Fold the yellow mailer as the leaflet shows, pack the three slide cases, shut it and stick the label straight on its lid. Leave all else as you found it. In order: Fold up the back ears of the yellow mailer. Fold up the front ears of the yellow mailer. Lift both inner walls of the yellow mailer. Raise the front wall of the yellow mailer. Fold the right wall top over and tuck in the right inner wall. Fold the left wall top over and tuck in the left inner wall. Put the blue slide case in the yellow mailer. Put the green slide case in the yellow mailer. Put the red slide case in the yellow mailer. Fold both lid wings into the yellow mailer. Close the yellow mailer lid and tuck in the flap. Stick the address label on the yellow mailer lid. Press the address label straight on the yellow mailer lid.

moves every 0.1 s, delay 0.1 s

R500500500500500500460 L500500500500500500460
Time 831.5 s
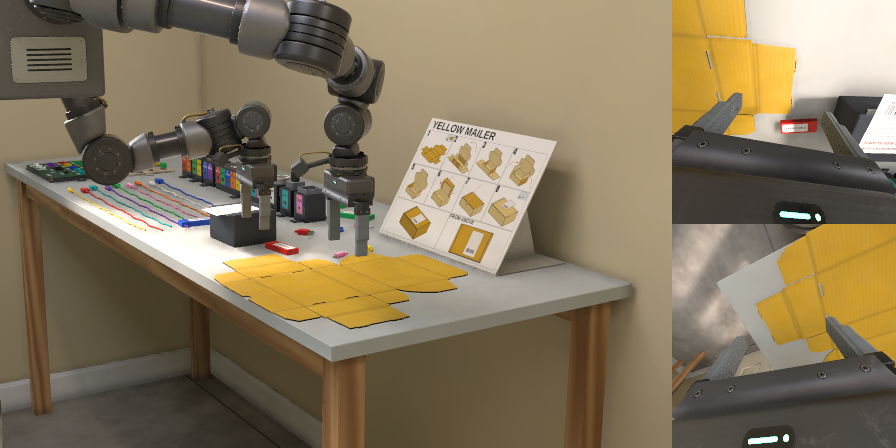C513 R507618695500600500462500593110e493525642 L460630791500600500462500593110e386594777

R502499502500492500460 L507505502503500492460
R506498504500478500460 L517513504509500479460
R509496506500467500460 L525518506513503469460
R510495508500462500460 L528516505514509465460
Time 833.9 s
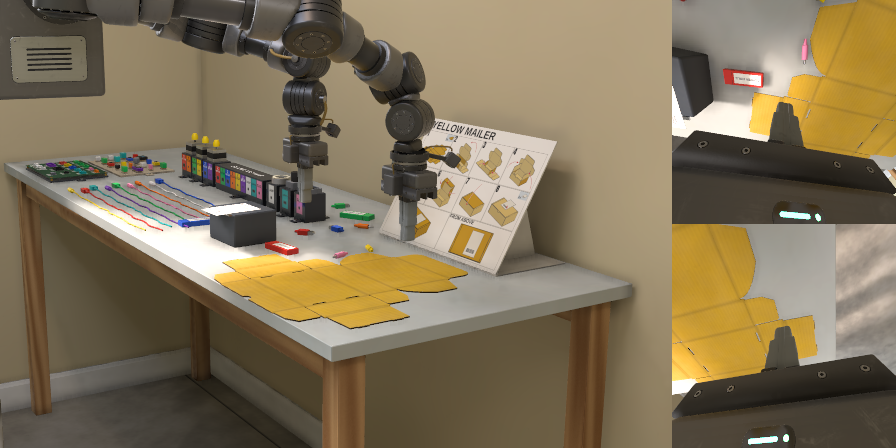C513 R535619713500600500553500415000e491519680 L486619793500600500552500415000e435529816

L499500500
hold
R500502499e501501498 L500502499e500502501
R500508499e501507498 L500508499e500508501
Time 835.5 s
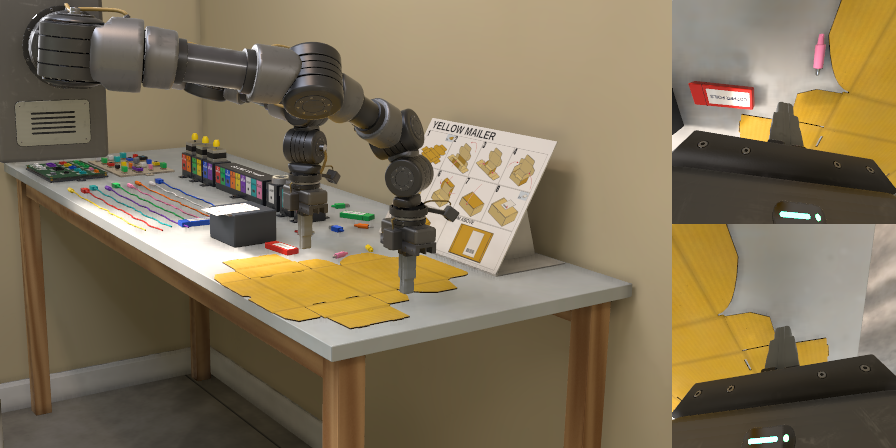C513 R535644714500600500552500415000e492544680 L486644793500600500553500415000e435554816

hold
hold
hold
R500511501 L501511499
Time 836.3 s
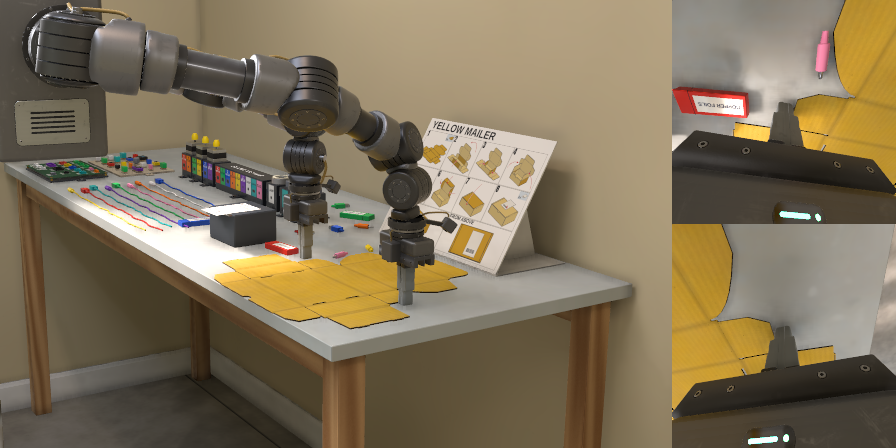C513 R535650714501600500552500415000e490550682 L486651792500600500552500415000e435558813

R496505506 L503503494
R496505507 L504503494
R496504507 L504502495
R496499506 L503498496499500500500
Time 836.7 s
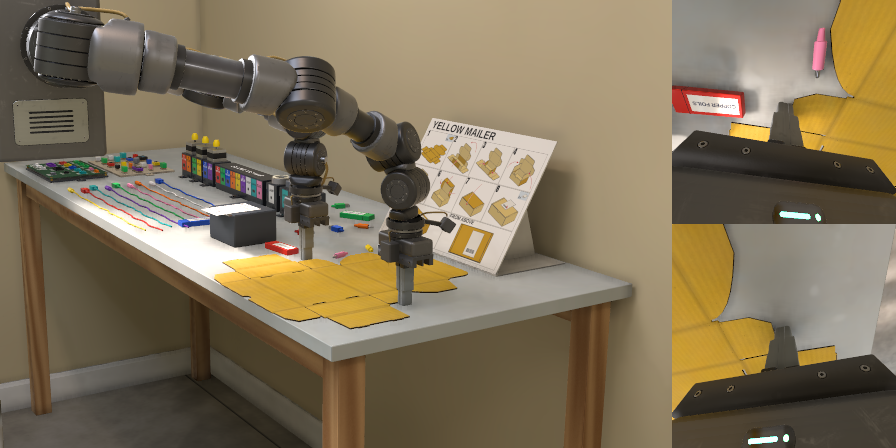C513 R534650715501600500552499415000e490550683 L487651791500600501552500415000e436558811

R496494506 L503493497
R496487507 L503486495
R495482508 L504481492
R493481511 L505480489
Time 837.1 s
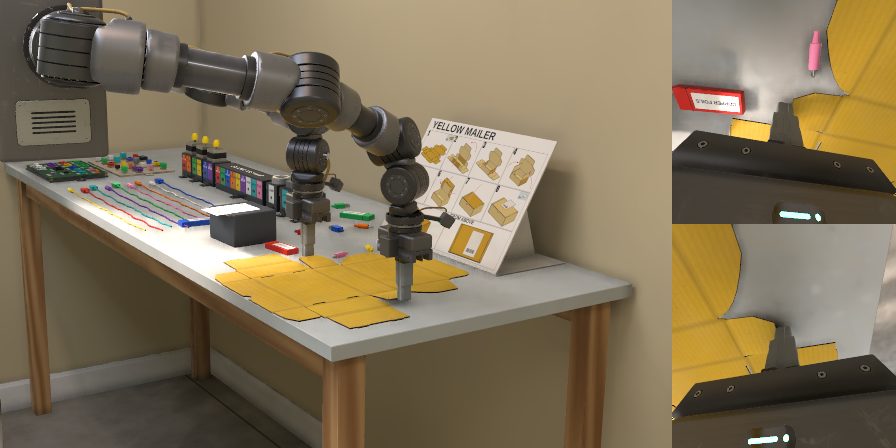C513 R534646716501600499552499415000e491546681 L488646791500600501552501415000e436555812

R493484510 L506483489
R499496501 L500495499e501491505
R506510491 L494509510e495498514
R508521487 L492520514
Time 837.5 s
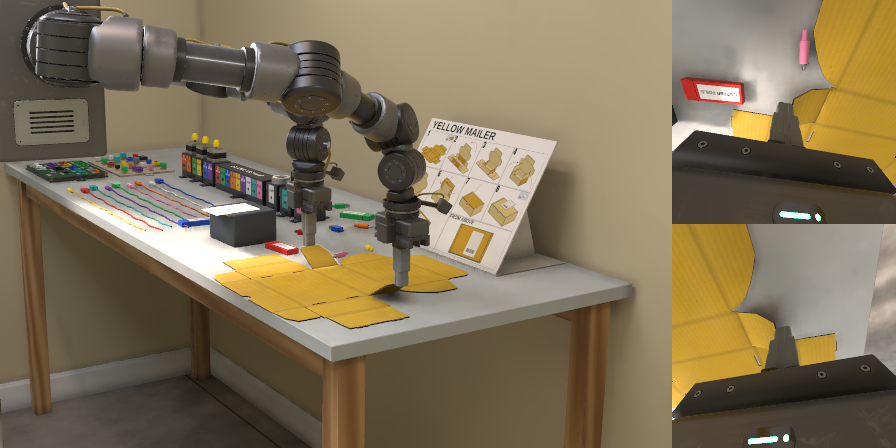C513 R534644716501600500552500415000e491545680 L487644791500600501552500415000e437552813

R506523491 L494524509
R499516501 L500516500
R495506508 L504506492
R494493509502500501500 L506493491498500498500
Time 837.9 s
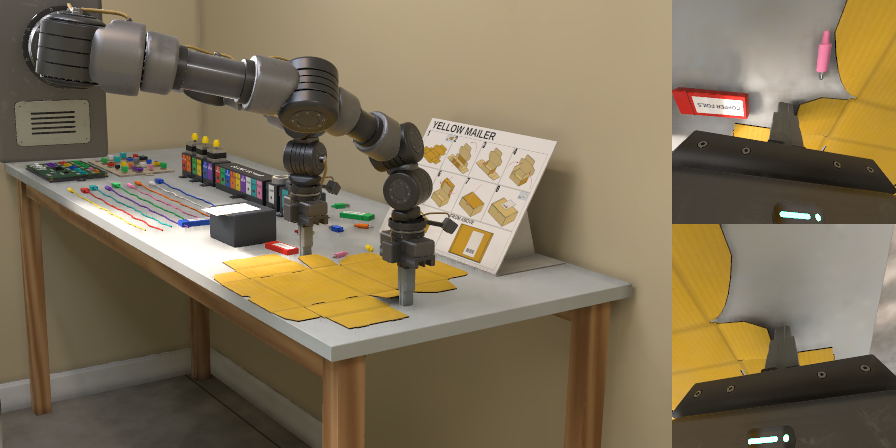C513 R534650715501600500552500415000e490550682 L487650792500600500552500415000e436556812

R495485506504500503500 L504485492496500497500
R494479510506500504500 L506478491494500496500
R491477514506500504500 L508477487494500497500
R488478519506500504500 L512478481494500497500
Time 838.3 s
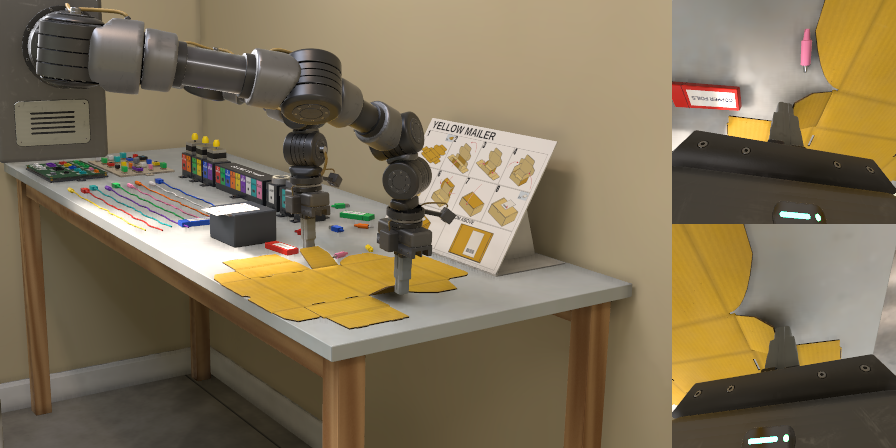C513 R532643718496600507552508415000e492545678 L489643788504600494552492415000e435553816

R486483523506500504500 L515482476494500496500
R484492526506500504500 L517491472494500496500
R483500527506500504500 L517500472494500496500
R483508527506500504500 L516507474494500496500
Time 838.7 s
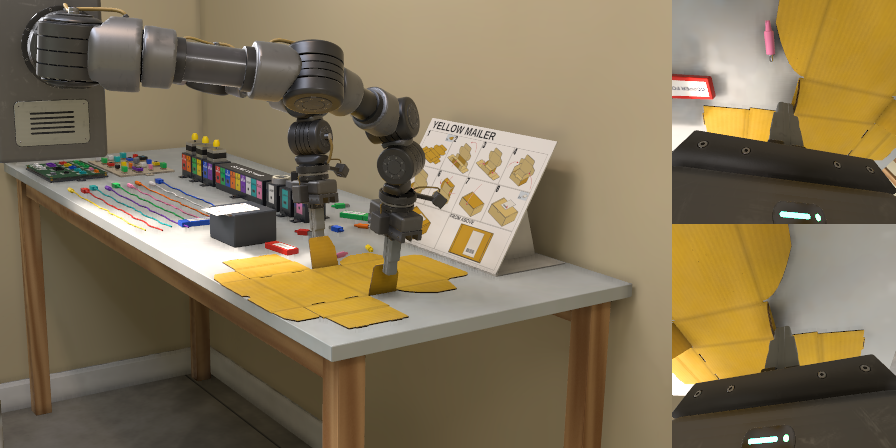C513 R526639728491598515551517416000e492543678 L495639778509599486551483416000e437552813

R485514524505500503500 L514513477495500497500
R489518519504499502500 L511518482496500498500
R492521513 L509521486497500498500
R495519507501500501500 L505519492
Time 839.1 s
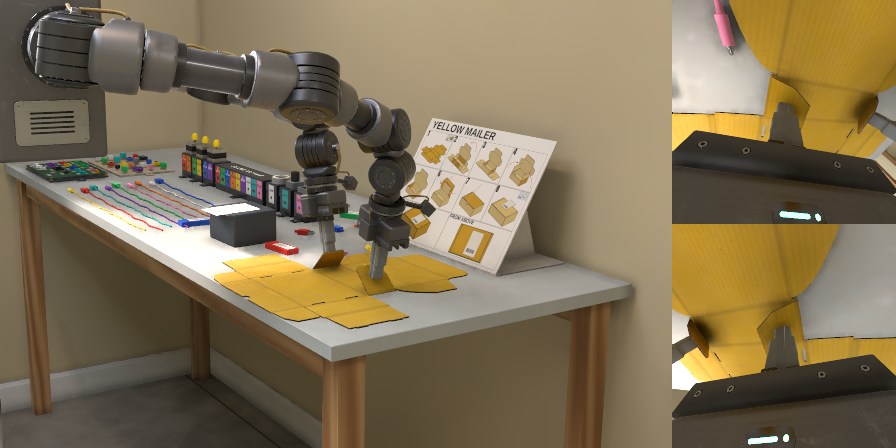C513 R521645736488597520551524417000e490549682 L500645770512597480550476417000e438557805

R497514504 L503514497
R499507502 L501508499
R500501500 L499501501501500500500
R504492495498500498500 L496491506503500502500
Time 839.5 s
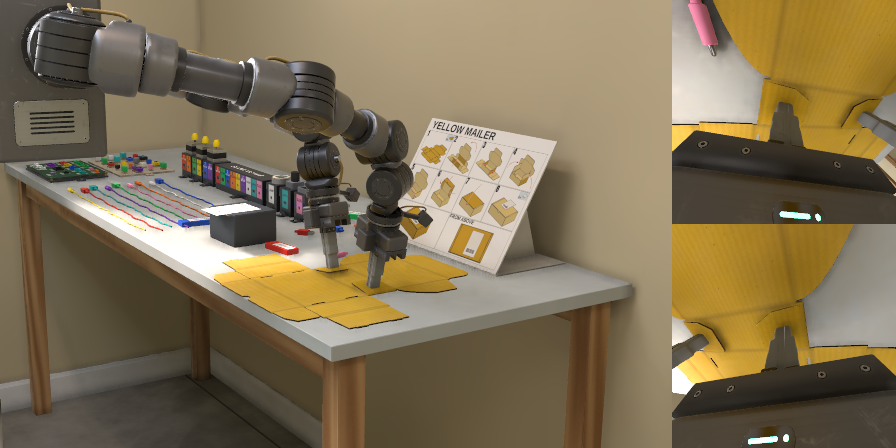C513 R520648737488597521551524417000e489551684 L501649769513597479550476417000e439559803

R509482487495500497500 L492481514505500503500
R516477476493500496500 L486476524507500504500
R516479466492500495500 L477480530508500505500
R503488458492500495500 L463489523508500505500
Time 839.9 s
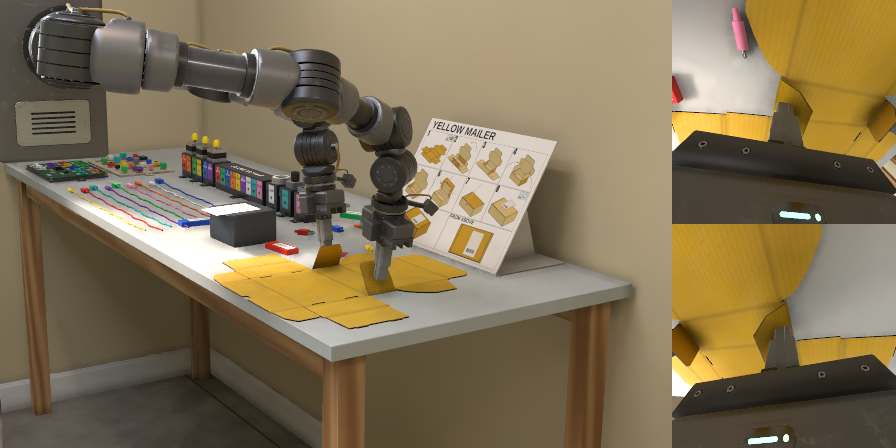C513 R526641728493599512552514416000e492544680 L495641778508599488551486415000e438553810

R486498452492500495500 L452498509508500505500e489495528
R474504452493500496500 L447504497507500505500e491490522
R469505453495500497500 L446505491505500504500e494491516
R465506457496500498500 L445506486504500503500e495493512
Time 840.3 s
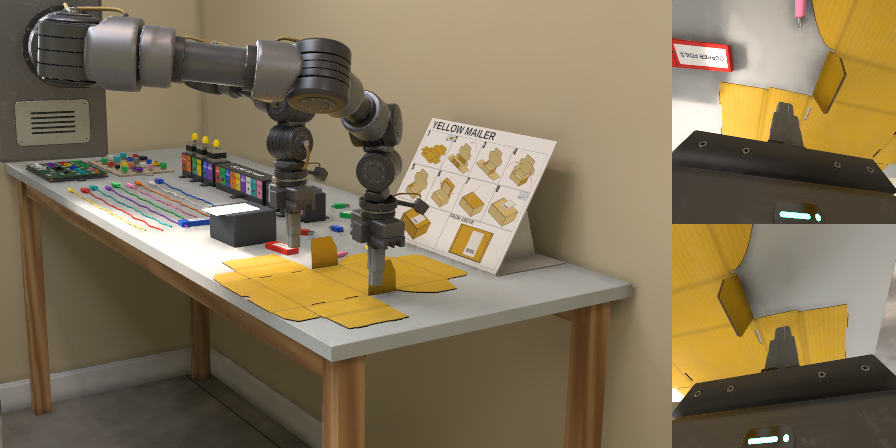C513 R517641709499600503552503415000e495540660 L475641779502600498552497415000e434550820

R462506462 L448507483502500502500e497497507
R460507465 L449508480e497501505
R459507466500500500500 L450508479e500500500
R462507469 L456507480e502501496
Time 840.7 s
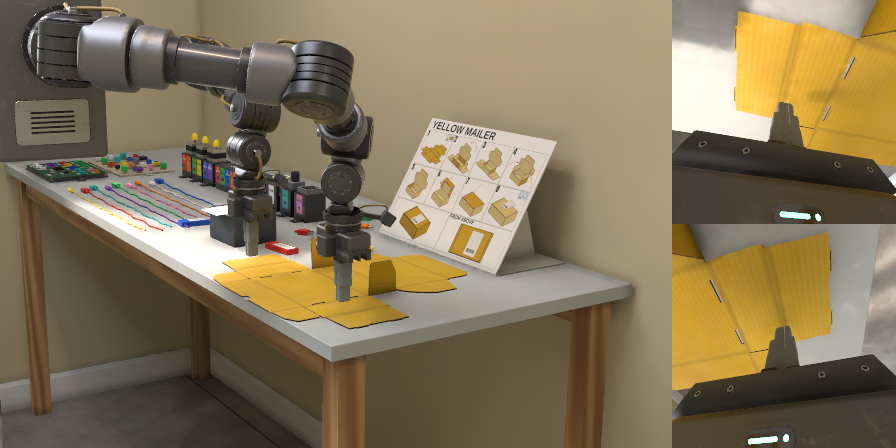C513 R501644694501600501552500415000e494541643 L454644772501600500552499415000e433549822

R467506474 L463505482e502505494
R481504484 L477503489e501505496
R493501494
hold
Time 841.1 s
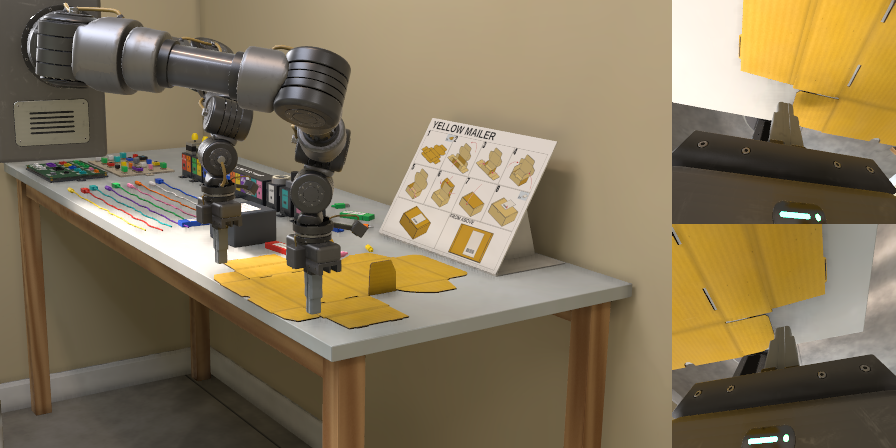C513 R492646687501600501552500415000e493542636 L443645767501600500552500415000e433550821

hold
hold
R499507500 L499507497
R497514501 L499515496
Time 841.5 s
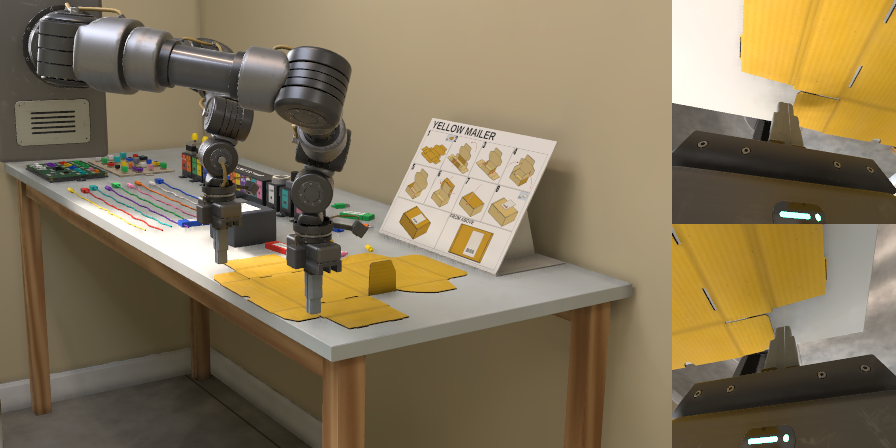C513 R492646687500600501552500415000e493543636 L443646767500600500552500415000e433551820

R497516502 L500516497
R498511503 L502511498
R498506504 L503506496
R496504506500500500500 L503503494
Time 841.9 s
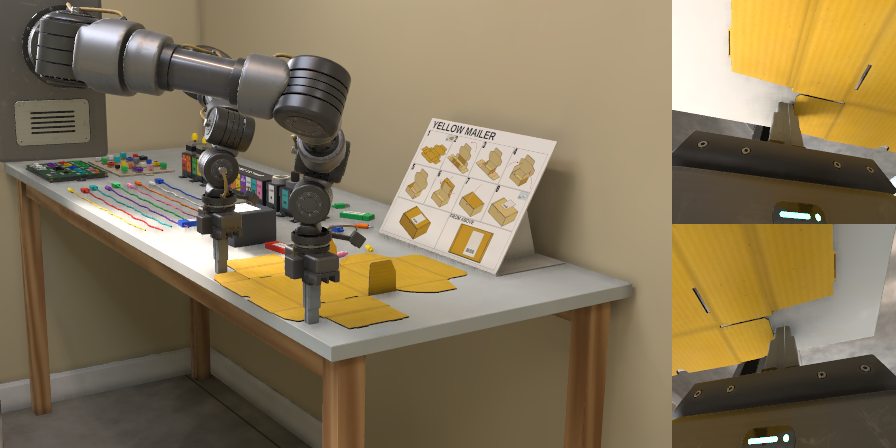C513 R492650688501600500552500415000e493546638 L444651766500600500552500415000e433554819

L504503493
R497503506 L504502494
R497499505 L503498495
R497493506 L503493496
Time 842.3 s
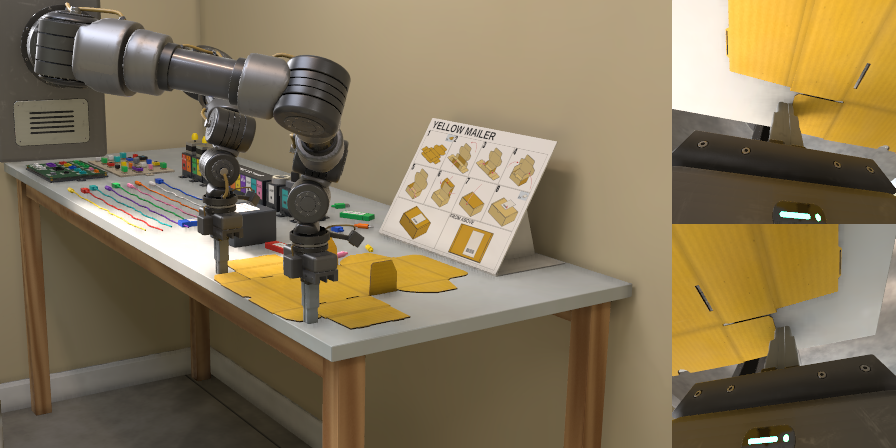C513 R491650688501600499552499415000e493546639 L444650765499600501552501415000e434554817

R496486507 L504486494
R494482509e502487502 L505481492
R493481511e503485505 L506480488
R493484511e502489505 L506483489e507483493
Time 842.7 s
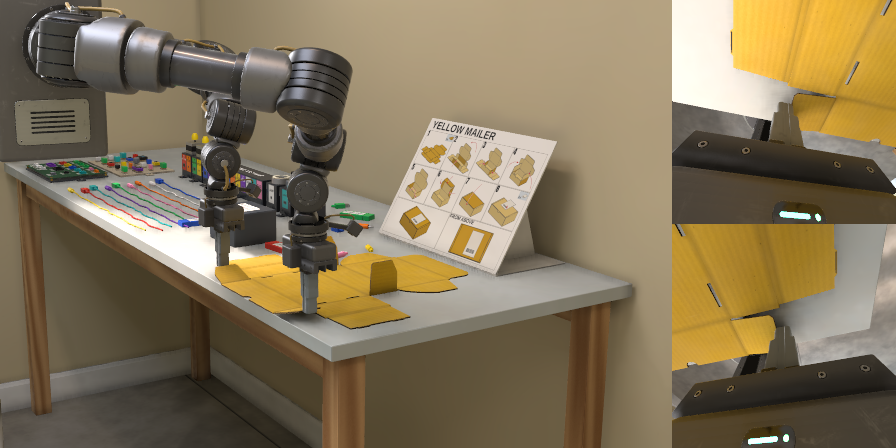C513 R490644690501600499552498415000e494541640 L445644764499600501552502415000e436550816

R499496502 L500496498e502489501
R505509491 L494508509e494501511
R508521487 L492520513
R506523492 L495523509
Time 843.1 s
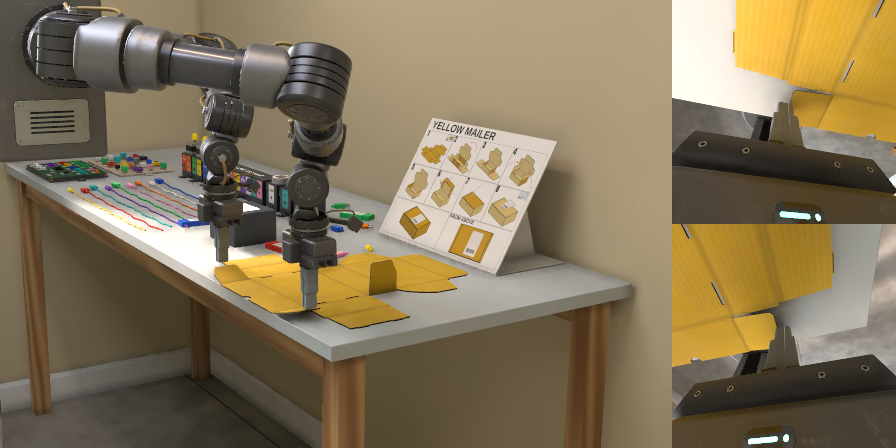C513 R492646687500600500552500415000e493542637 L444646766500600500552500415000e435549819

R499517501 L500517500
R494506508 L504506492
R495493509502500501500 L506493491498500498500
R496485507504500503500 L504485493496500497500
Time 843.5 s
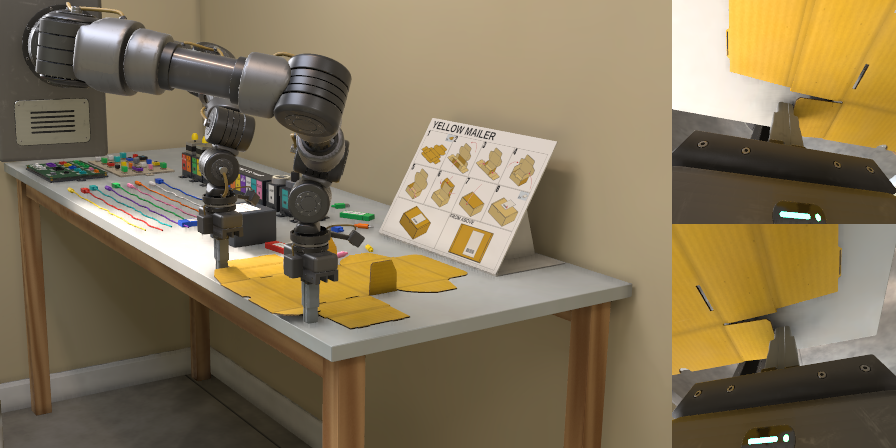C513 R491649689500600501552501415000e493545638 L444650764501600499552499415000e434552818

R494478510506500503500 L506478490494500496500
R491477514506500503500 L508477486494500497500
R488479520506500504500 L512478480494500497500
R486483524506500504500 L514482476494500496500
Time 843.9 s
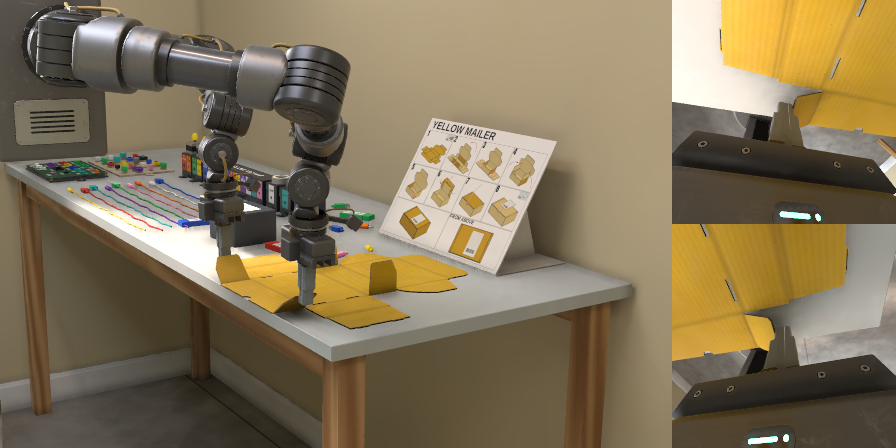C513 R488641694495600508552509415000e493541635 L447641760505600492552491415000e434548820

R483491527507500504500 L517491473493500496500
R483499527507500504500 L517499473493500496500
R483507527506500504500e501510512 L516507474494500496500
R485513524505500503500e501512514 L514513477495500497500
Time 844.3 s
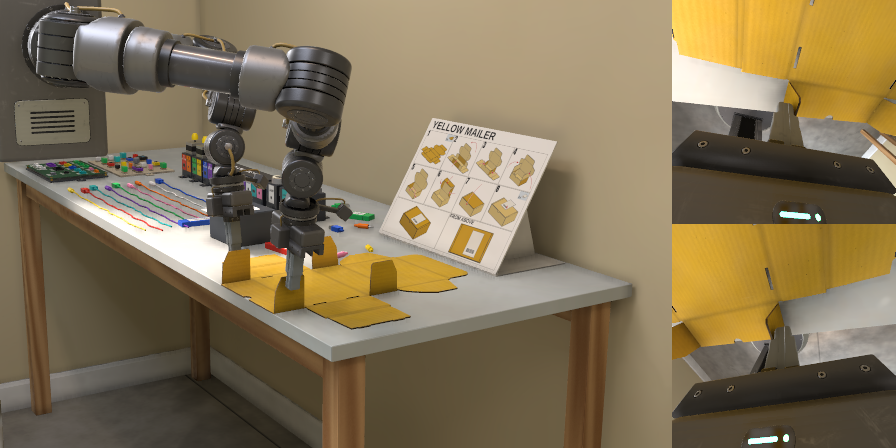C513 R481639705490598517552520417000e493543639 L454639749511598483551480416000e436550816

R488519518504500503500 L511519481496500498500
R492521513 L508521487498500498500
R496518508 L505518493
R497513504 L502514496
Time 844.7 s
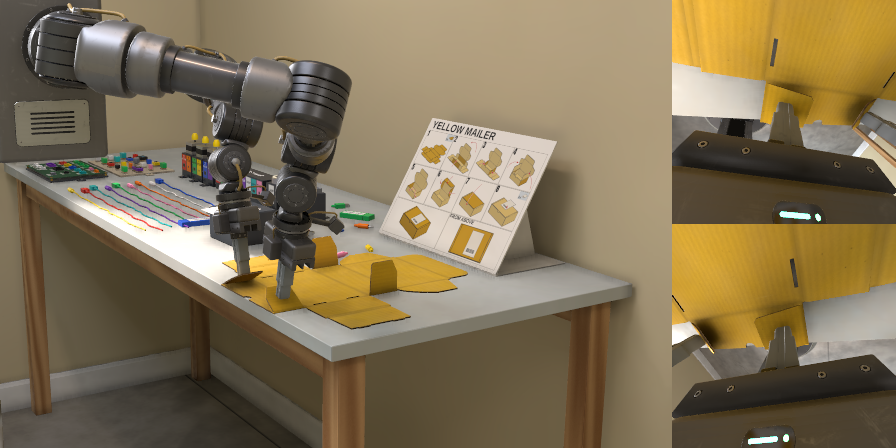C513 R478647710487597520551524417000e493549643 L458647743513597480551476417000e436557812

R499507502 L501508499
R500501499 L499501501
R503492494498500499500 L496491506502500502500
R508481486495500497500 L492481514504500503500e505478503
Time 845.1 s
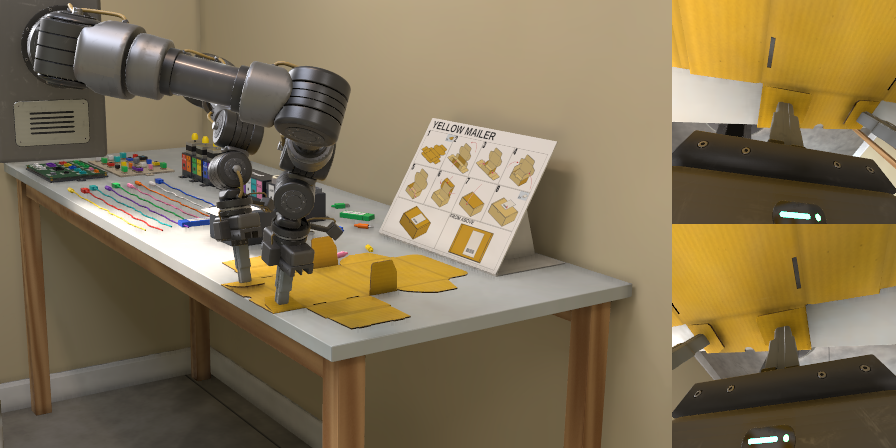C513 R478648710488597520551523417000e493549643 L457648743512597481551477417000e436557812

R516476476493500495500 L486476524507500504500
R522480469493500495540 L481480533508500505540
R532491473495500497540 L489490541506500504540
R541501481497500499540 L501501546503500502540
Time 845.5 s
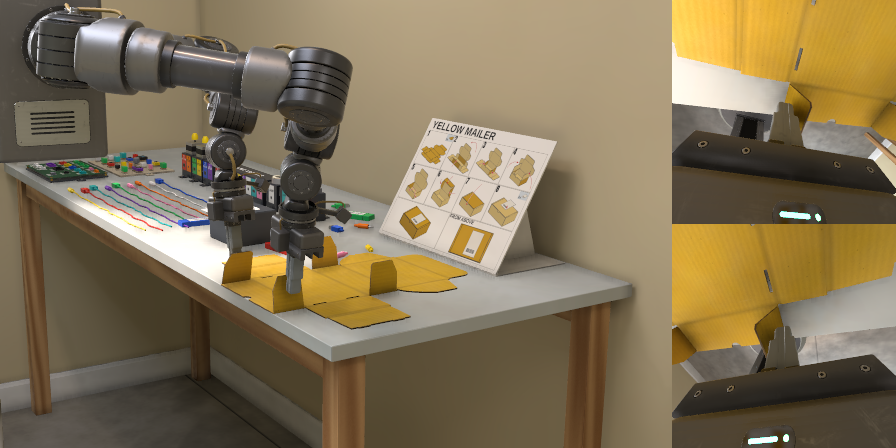C513 R486640699494599512552513416011e493541639 L452640756507599490552487415009e436548818

R546507486498500499540 L508507549501500501540
R548507488498500499500 L510508550501500501527
R547507488e501497505 L510507549501500501500
R545506487499500499500 L508506546501500501500
